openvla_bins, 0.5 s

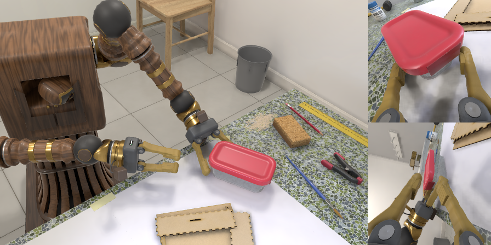R -27 95 842, 99 14 2, -12 74 66, 30. L 104 105 922, 52 79 -33, -82 35 -45, 100. Camera 1455, 5 -75 -66

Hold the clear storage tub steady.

128 128 128 128 128 128 77 129 128 128 128 128 128 168
